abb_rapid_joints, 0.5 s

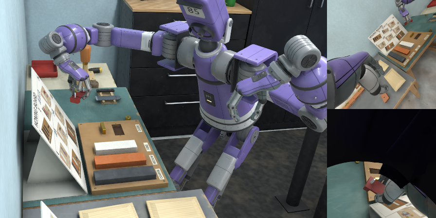R joints 119 65 -82 81 128 -100 -94, 459 -320 140, -1 4 -100, -41 91 4, 31, tips 15 23 124, 24 69 126, 6 69 125, -10 42 56. L joints 112 75 -32 92 110 -106 -23, 421 382 341, 0 0 -100, -65 76 0, 30, tips 15 -24 124, 21 -69 126, 4 -69 125, -12 -70 122. Torso joints 366. Base. Camera 1311 860 834, -67 -58 -45, -69 72 9
T_ROB_R: MoveAbsJ [118.8,65.3,-82.5,80.8,127.5,-99.7,-93.8], vmax, fine, tool0;
T_ROB_R: g_MoveTo 31.3;
T_ROB_R: Set_thumb [15.0,22.8,124.4];
T_ROB_R: Set_index [23.7,68.9,125.9];
T_ROB_R: Set_middle [6.1,69.2,125.0];
T_ROB_R: Set_ring [-10.0,41.7,56.3];
T_ROB_L: MoveAbsJ [112.2,75.2,-32.3,91.7,109.6,-106.4,-23.0], vmax, fine, tool0;
T_ROB_L: g_MoveTo 30.1;
T_ROB_L: Set_thumb [14.9,-23.9,124.3];
T_ROB_L: Set_index [20.9,-68.9,125.6];
T_ROB_L: Set_middle [4.1,-69.3,125.3];
T_ROB_L: Set_ring [-12.4,-69.5,121.7];
Set_torso [365.7];
Set_base [0.0,0.0,0.0];

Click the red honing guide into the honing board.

T_ROB_R: MoveAbsJ [117.0,60.6,-83.6,99.2,130.2,-97.0,-92.9], vmax, fine, tool0;
T_ROB_R: g_MoveTo 16.6;
T_ROB_R: Set_thumb [16.8,39.1,120.8];
T_ROB_R: Set_index [22.2,58.8,123.7];
T_ROB_R: Set_middle [6.1,62.7,123.0];
T_ROB_R: Set_ring [-10.0,42.4,55.6];
T_ROB_L: MoveAbsJ [112.2,75.2,-32.2,91.7,109.6,-106.4,-23.0], vmax, fine, tool0;
T_ROB_L: g_MoveTo 30.2;
T_ROB_L: Set_thumb [15.0,-23.8,124.3];
T_ROB_L: Set_index [20.9,-69.0,125.7];
T_ROB_L: Set_middle [4.1,-69.3,125.4];
T_ROB_L: Set_ring [-12.4,-69.6,121.7];
Set_base [-0.1,0.1,0.0];
